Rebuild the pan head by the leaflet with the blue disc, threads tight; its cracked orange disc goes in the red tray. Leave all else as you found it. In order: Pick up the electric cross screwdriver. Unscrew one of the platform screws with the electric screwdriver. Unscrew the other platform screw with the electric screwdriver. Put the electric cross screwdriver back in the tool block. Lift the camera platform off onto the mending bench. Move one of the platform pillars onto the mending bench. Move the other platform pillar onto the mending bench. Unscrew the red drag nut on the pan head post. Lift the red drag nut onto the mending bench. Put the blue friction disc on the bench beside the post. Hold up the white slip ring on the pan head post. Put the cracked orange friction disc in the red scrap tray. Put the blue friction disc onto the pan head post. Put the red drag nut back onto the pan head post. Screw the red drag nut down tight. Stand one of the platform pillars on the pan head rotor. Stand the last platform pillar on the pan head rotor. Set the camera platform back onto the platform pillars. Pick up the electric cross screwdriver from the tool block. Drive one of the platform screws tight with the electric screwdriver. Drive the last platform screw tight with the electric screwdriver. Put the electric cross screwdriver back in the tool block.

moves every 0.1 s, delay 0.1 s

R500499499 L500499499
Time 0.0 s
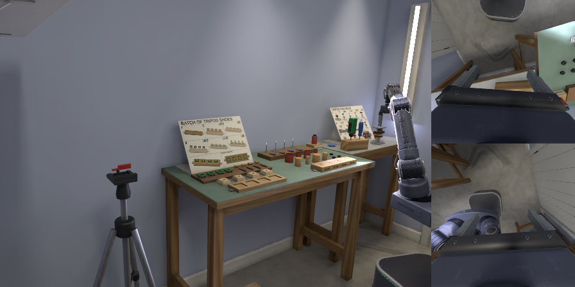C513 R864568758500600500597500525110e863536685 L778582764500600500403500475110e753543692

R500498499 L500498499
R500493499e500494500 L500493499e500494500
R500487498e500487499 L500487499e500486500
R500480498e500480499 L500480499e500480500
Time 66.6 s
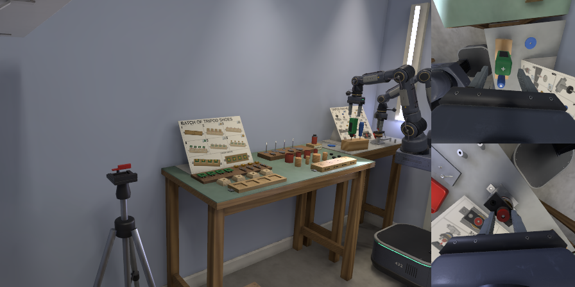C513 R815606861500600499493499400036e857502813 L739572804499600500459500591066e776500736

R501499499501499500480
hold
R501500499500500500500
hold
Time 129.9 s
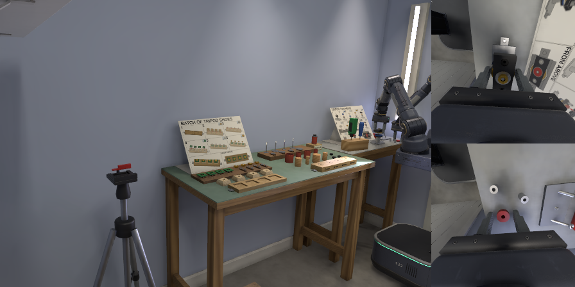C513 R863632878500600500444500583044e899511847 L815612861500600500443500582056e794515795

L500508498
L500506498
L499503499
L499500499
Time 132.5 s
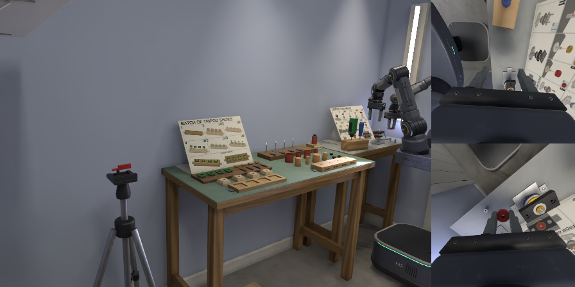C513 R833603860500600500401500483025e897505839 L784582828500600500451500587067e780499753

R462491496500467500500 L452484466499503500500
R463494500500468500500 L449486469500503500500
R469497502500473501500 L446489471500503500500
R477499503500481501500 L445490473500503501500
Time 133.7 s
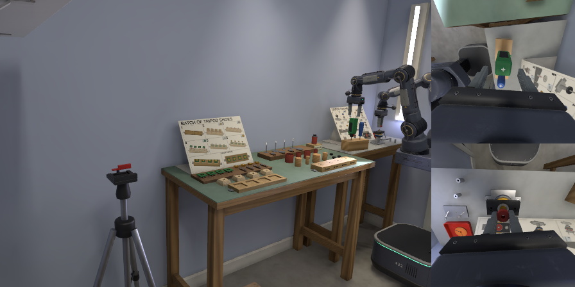C513 R815601861501600499425500434025e885511848 L739572804500600500459500591067e777500737

hold
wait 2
R501500499 L503499500
hold
L502499500
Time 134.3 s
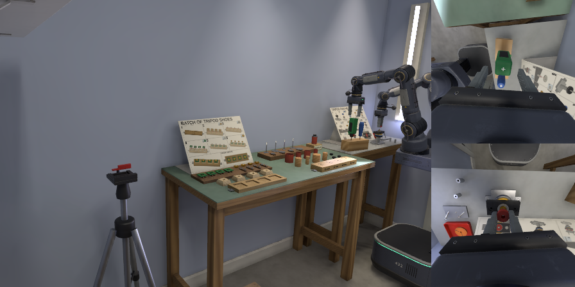C513 R815601861501600499425500434025e885511848 L740572804500600500459500591067e777500737

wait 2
R501503499
R501507499
R501509500
R501507500
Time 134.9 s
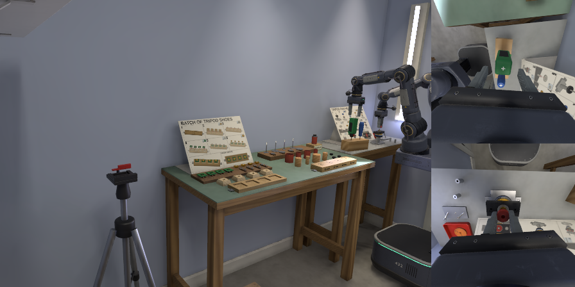C513 R815602861501600499425500434025e885512849 L740572804500600500459500591067e777500737

R501506500
R501504499
R501503499
hold
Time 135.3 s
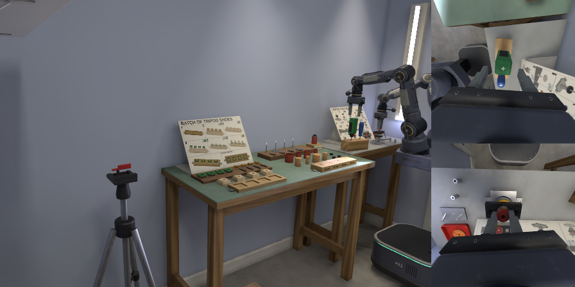C513 R815605861500600500425500434025e884512850 L740572804500600500459500591067e777500737

hold
R501500499500523500500
R501500499501546500500
R502500499501558500500
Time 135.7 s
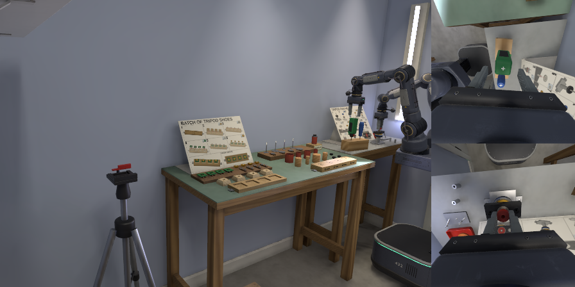C513 R815605861500600500408500460025e883511848 L740572804500600500459500591067e777500737

R502500499500560500500
R502500499500560500500
R502500499501560500500
R502500499500559500500
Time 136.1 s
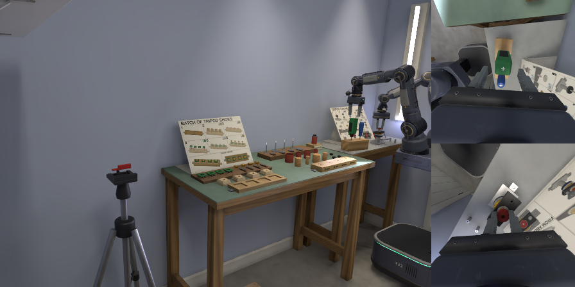C513 R815605861500600500410500543025e881508843 L740572804500600500459500591067e777500737

R502500499500559500500
R501500499500559500500
R501500499500559500500
R501500499500559500500
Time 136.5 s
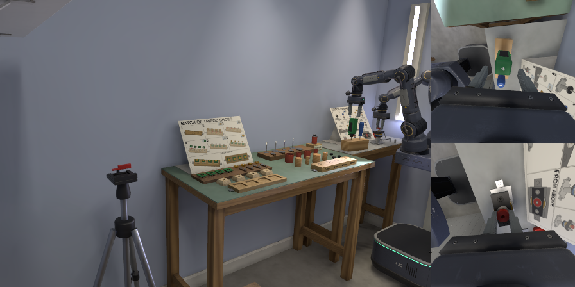C513 R815605861500600500462500592025e879506840 L740572804500600500459500591067e777500737

R501500499500560500500
R501500499500560500500
R501500499500560500500
R501500499500559500500
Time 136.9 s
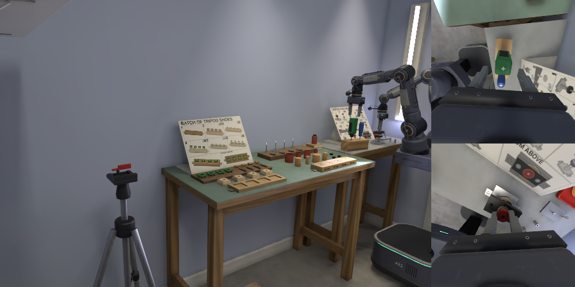C513 R815605861500600500554500584025e875504834 L740572804500600500459500591067e777500737

R501500499500559500500
R501500499500558500500
R501500499500560500500
R501500499500560500500
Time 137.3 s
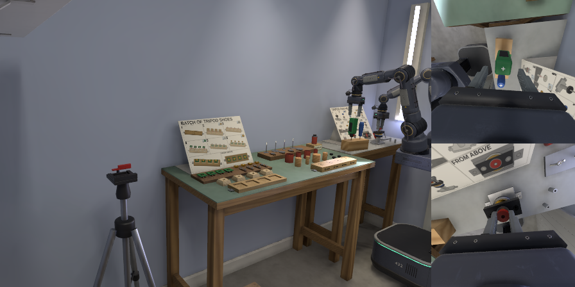C513 R815605861500600500596500527025e873503830 L740572804500600500459500591067e777500737

R501500499500558500500
R501500499500559500500
R501500499500558500500
R501500499500560500500
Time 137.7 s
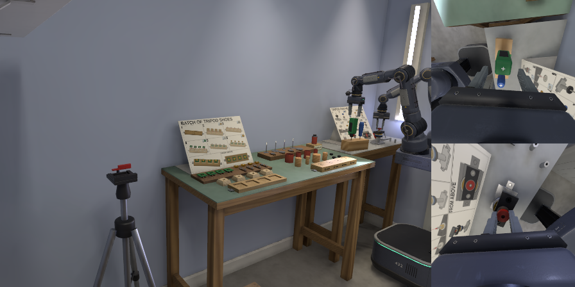C513 R815605861500600500578500437025e867502824 L740572804500600500459500591067e777500737

R501500499500560500500
R501500499500559500500
R501500499500556500500
R501500499500535500500
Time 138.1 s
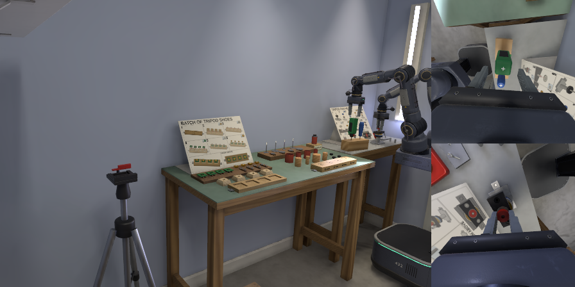C513 R814605861500600500514500401025e863501819 L740572804500600500459500591067e777500737

hold
hold
hold
R501500499500500500511
hold
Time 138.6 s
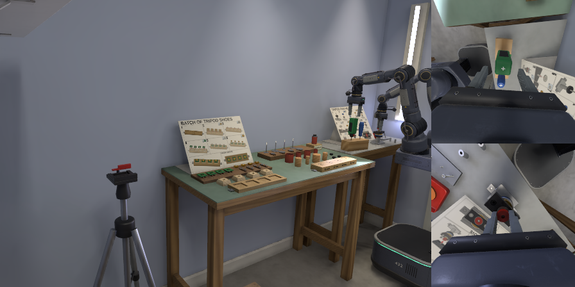C513 R814605861500600500493500400025e861502816 L740572804500600500459500591067e777500737

hold
hold
R501499500500487500500
R501499500500465500500
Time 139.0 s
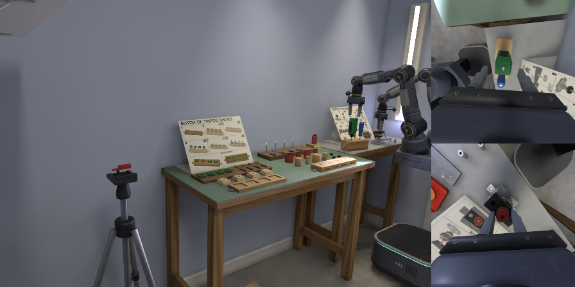C513 R814606861500600500494500400036e861502816 L740572804500600500459500591067e777500737

R502499500500447500500
R502499500500442500500
R501500500499441500500
R501500500499441500500
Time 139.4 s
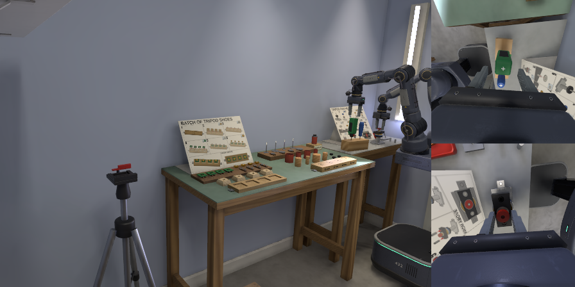C513 R815606861501600500571500429036e866502823 L740572804500600500459500591067e777500737

R501499500500441501500
R501499499500440501500
R501499499500441500500
R501499499500441500500
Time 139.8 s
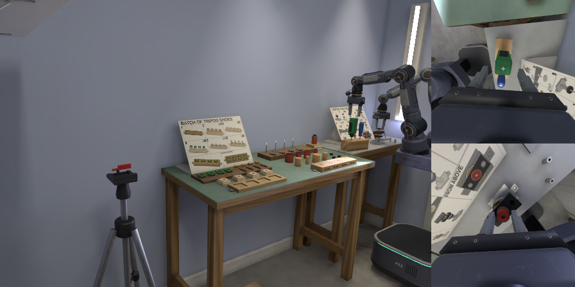C513 R815605861500600500600500506036e871502829 L740572804500600500459500591067e777500737

R501500499500441500500
R501500500500441500500
R501499500500442500500
R501499500500441500500
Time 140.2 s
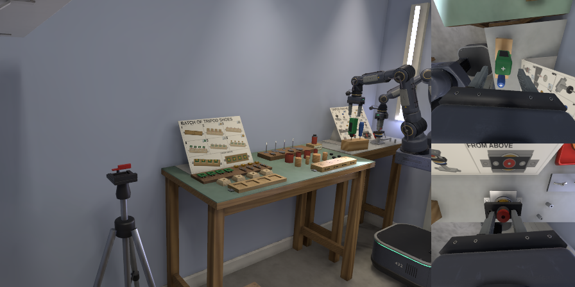C513 R815605861500600500562500578036e875504834 L740572804500600500459500591067e777500737

R501500499500440500500
R501500499500441500500
R501499499500442500500
R501499500500441500500
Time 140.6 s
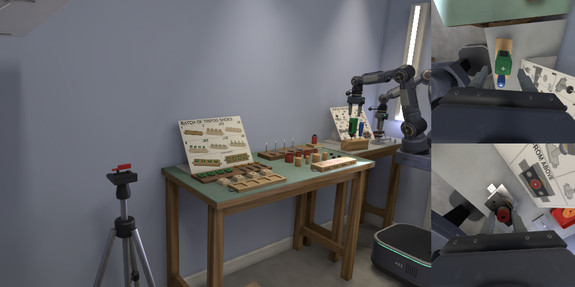C513 R815606861500600500493500600036e877505838 L740572804500600500459500591067e777500737

R501500500500441500500
R501500499500441500500
R501499499500440500500
R501499499500442500500
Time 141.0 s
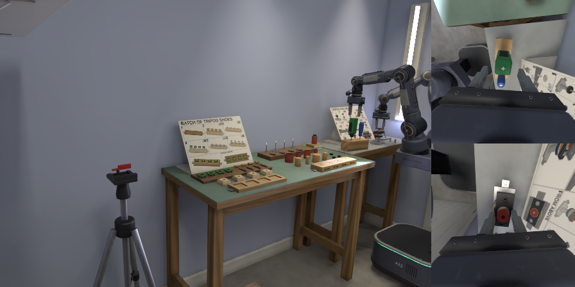C513 R815605861500600500415500552036e881508843 L740572804500600500459500591067e777500737

R501500499500441500500
R501500499500441500500
R501500500500442501500
R501499500500441501500
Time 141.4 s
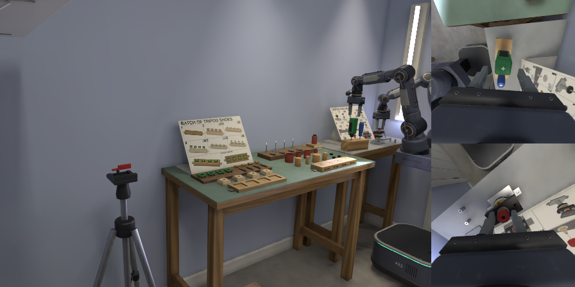C513 R815606861500600500404500471036e884511848 L740572804500600500459500591067e777500737

R501499499500453500500
R501499499500475500500
hold
hold
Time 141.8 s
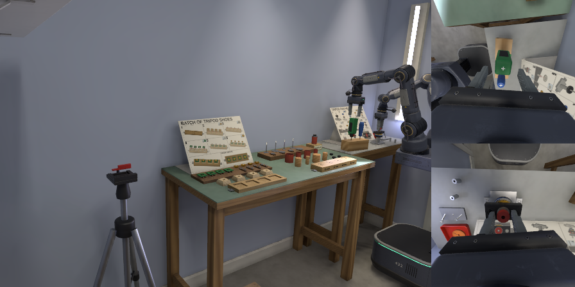C513 R815605861500600500425500434036e885513850 L740572804500600500459500591067e777500737

hold
R500500500500500500480
hold
hold
R501499499
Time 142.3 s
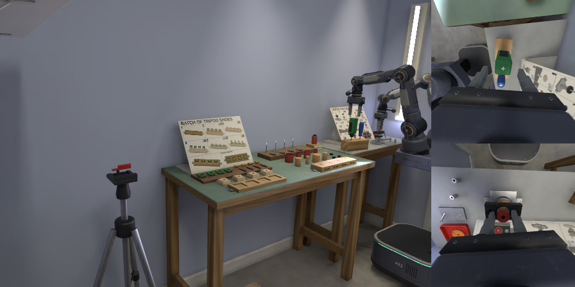C513 R815606861500600500425500434029e885513850 L740572804500600500459500591067e777500737

hold
hold
R501499499500513500500
R501499499500535500500
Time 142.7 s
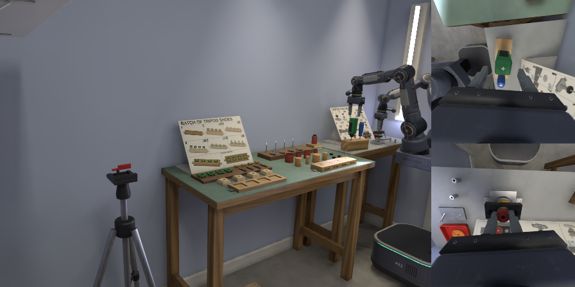C513 R815606861500600500424500435025e885513850 L740572804500600500459500591067e777500737

R501499499500553500500
R501499499500558500500
R501499499500560500500
R501499499500558500500
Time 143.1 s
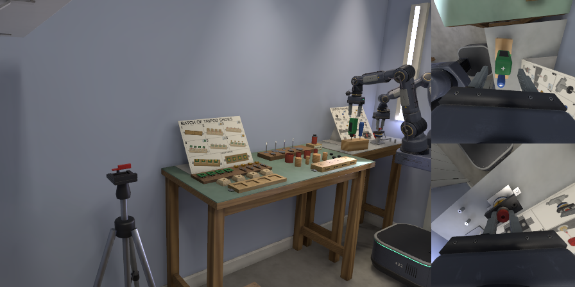C513 R815606861500600500401500512025e882510846 L740572804500600500459500591067e777500737

R501499499500560500500
R501499499500560500500
R501499499500559500500
R501499499500559500500
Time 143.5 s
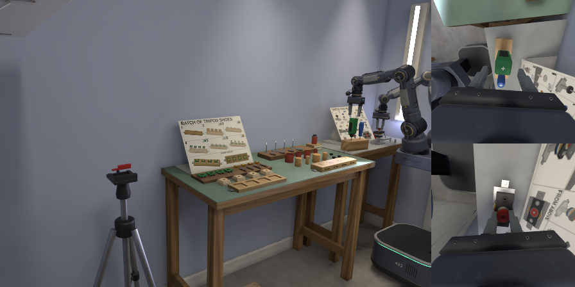C513 R815606861500600500443500582025e879507841 L740572804500600500459500591067e777500737

R501499499500559500500
R501499499500558500500
R501499499500559500500
R501499499500559500500
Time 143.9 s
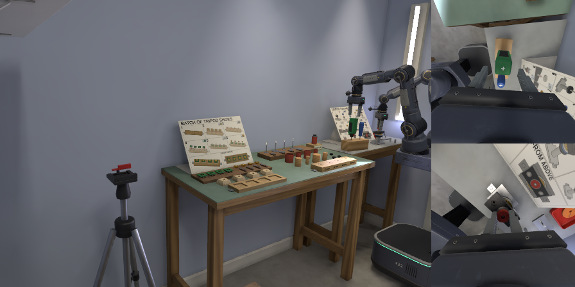C513 R815606861500600500514500599025e877505838 L740572804500600500459500591067e777500737

R501499499500559500500
R501499499500559500500
R501499499500559500500
R501499499500559500500
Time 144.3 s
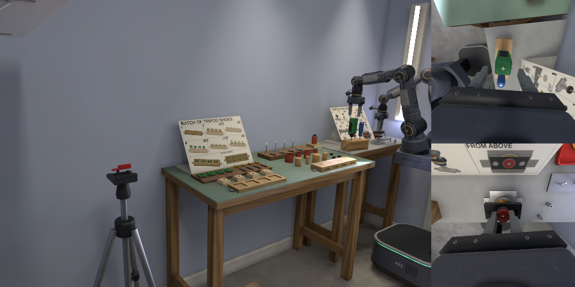C513 R815606861500600500589500547025e873503832 L740572804500600500459500591067e777500737

R501499499500559500500
R501499499500558500500
R501499499500560500500
R501499499500560500500
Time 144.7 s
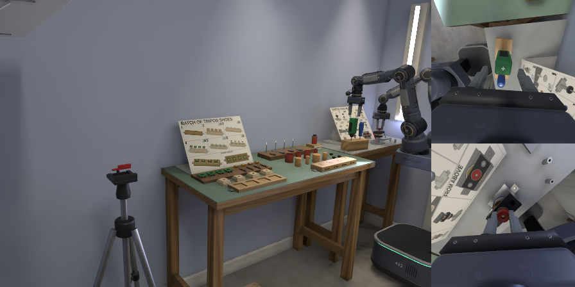C513 R815606861500600500593500464025e869502826 L740572804500600500459500591067e777500737

R501499499500559500500
R501499499500559500500
R501499499500558500500
R501499499500559500500
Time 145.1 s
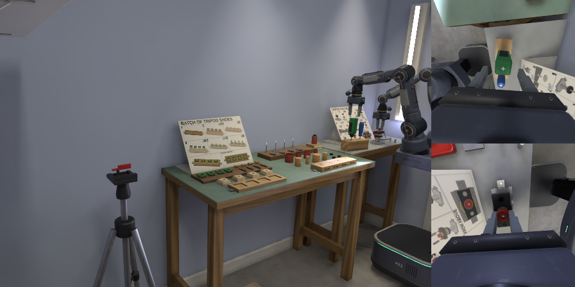C513 R815606861500600500535500406025e864501820 L740572804500600500459500591067e777500737

R501499499500546500500
R501499499500523500500
R502499499500507500500
hold
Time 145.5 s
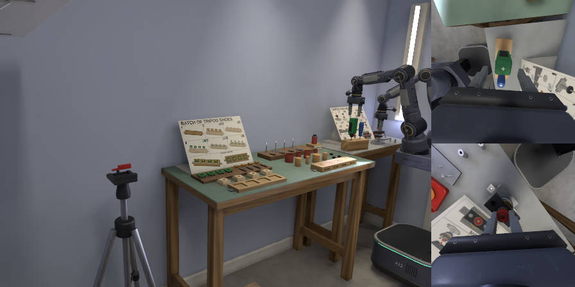C513 R815606861500600500493500400025e861502817 L740572804500600500459500591067e777500737

hold
R501499499500500500511
hold
hold
hold
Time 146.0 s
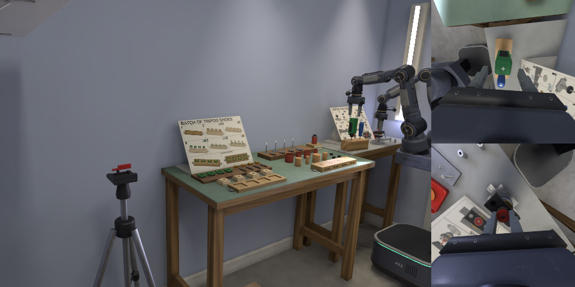C513 R815606861500600500493500400036e861502817 L740572804500600500459500591067e777500737

hold
hold
R502500500500487500500
R502500500500464500500
R501499500500447500500
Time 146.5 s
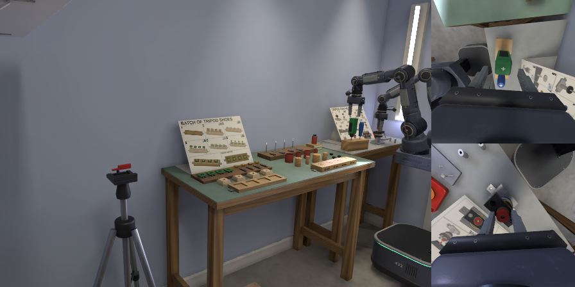C513 R815606861500600500505500400036e863501819 L739572804500600500459500591067e777500737

R501499500500441500500
R501499499500441500500
R501499499500440500500
R501499499500441500500
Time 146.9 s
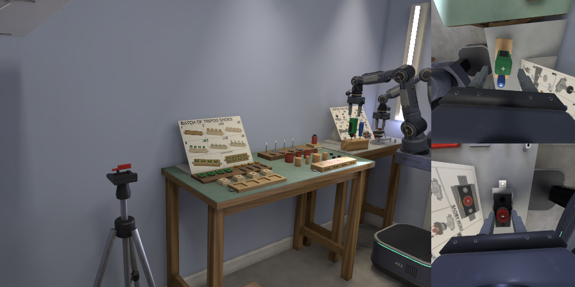C513 R815606861500600500578500437036e868502825 L740572804500600500459500591067e777500737

R501500500500441500500
R501500500499442500500
R501499500499442500500
R501499499500441500500
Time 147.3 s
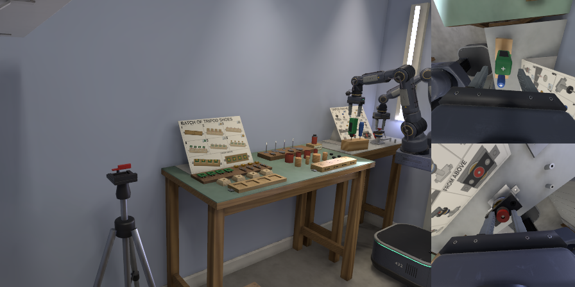C513 R815606861500600500599500516036e872503831 L740572804500600500459500591067e777500737

R501499499500441500500
R501500499500442500500
R501500500500442500500
R501500499500442500500
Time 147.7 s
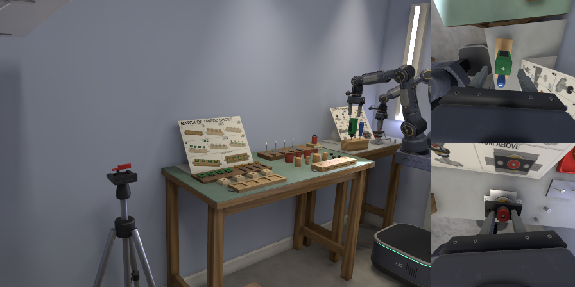C513 R815606861500600500553500585036e876505836 L740572804500600500459500591067e777500737

R501499499500441500500
R501499500500441500500
R501499500500441500500
R501500499500441500500
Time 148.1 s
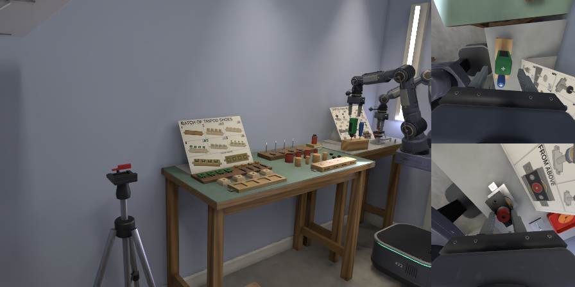C513 R815606861500600500472500596036e879507840 L740572804500600500459500591067e777500737

R501500499500441500500
R501499499500441500500
R500499500500442500500
R500500499500441500500
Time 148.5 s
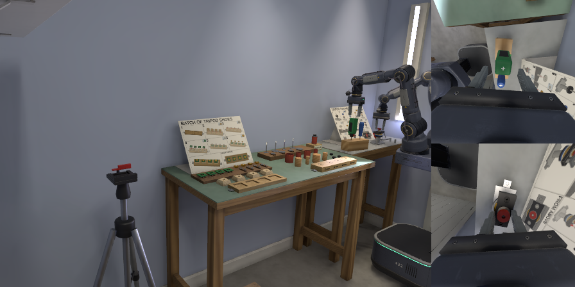C513 R815606861500600500410500543036e882509845 L740572804500600500459500591067e777500737

R501500499500441500500
R501499499500441500500
R501499500500441500500
R501500500500454500500
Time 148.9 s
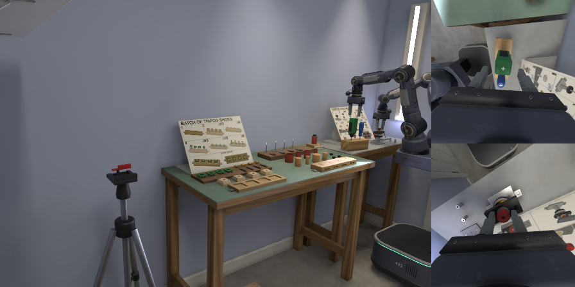C513 R815606861500600500408500460036e884512849 L740572804500600500459500591067e777500737

R501500499500477500500
R501499499500493500500
hold
hold
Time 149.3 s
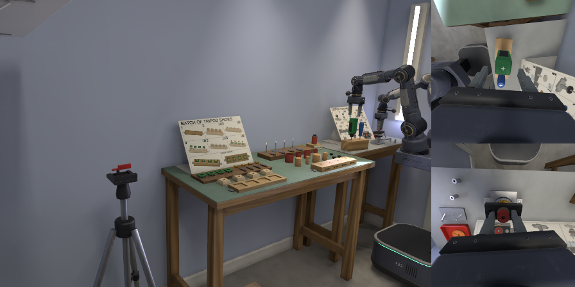C513 R815606861500600500425500434036e885513851 L740572804500600500459500591067e777500737

R501500500500500500480
hold
hold
R500499499
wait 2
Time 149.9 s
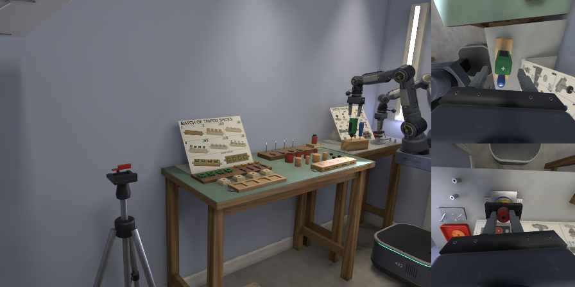C513 R815606861500600500425500434025e885513851 L740572804500600500459500591067e777500737

R501499499500513500500
R501499499500535500500
R501499499500553500500
R501499499500559500500
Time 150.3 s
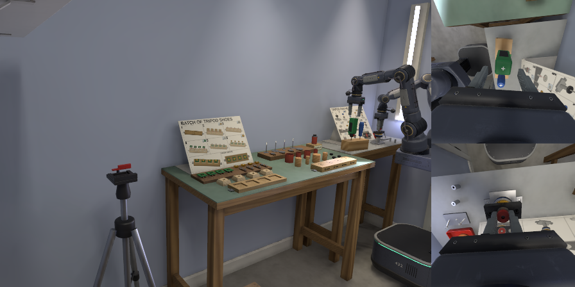C513 R815606861500600500413500451025e884512850 L740572804500600500459500591067e777500737

R501499499500560500500
R501499499500558500500
R501499499500559500500
R501499499500559500500
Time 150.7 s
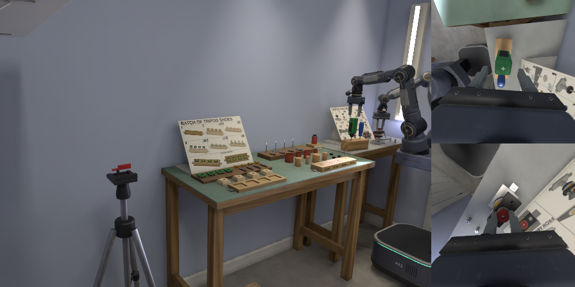C513 R815606861500600500409500542025e881508844 L740572804500600500459500591067e777500737

R501499499500560500500
R502499499500559500500
R502499499500560500500
R502499499500559500500
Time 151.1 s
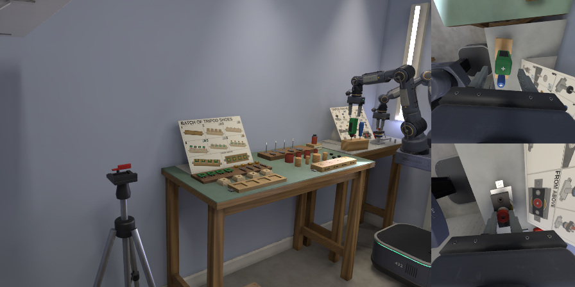C513 R815606861500600500471500596025e878506839 L740572804500600500459500591067e777500737

R502499499500560500500
R502499499500559500500
R502499499500559500500
R502499499500560500500
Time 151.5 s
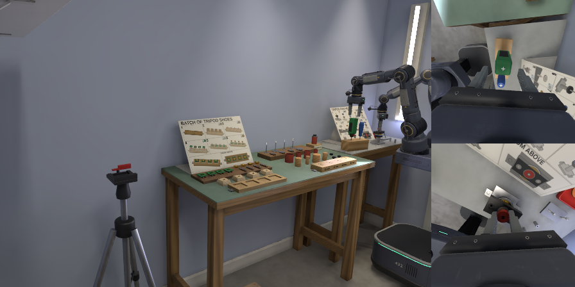C513 R815606861500600500553500585025e875504834 L740572804500600500459500591067e777500737

R502499499500560500500
R502499499500559500500
R501499499500558500500
R501499499500560500500
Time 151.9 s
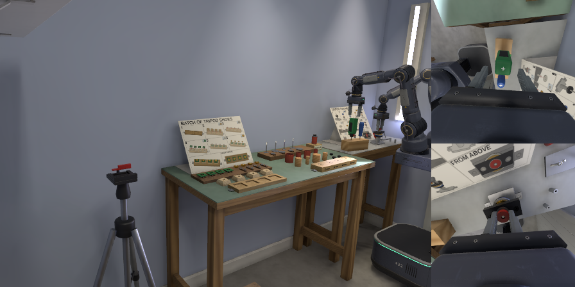C513 R815606861500600500599500517025e871503830 L740572804500600500459500591067e777500737

R501499499500560500500
R501499499500560500500
R501499499500559500500
R501499499500559500500
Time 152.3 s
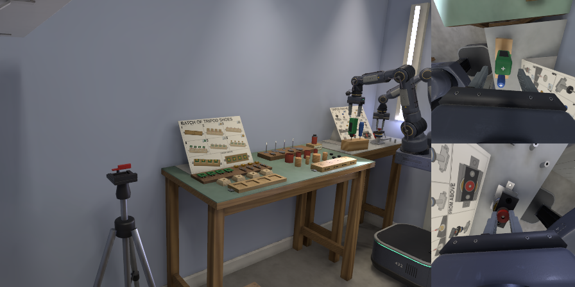C513 R815606861500600500584500445025e868502825 L740572804500600500459500591067e777500737

R501499499500559500500
R501499499500560500500
R501499499500545500500
R501499499500523500500
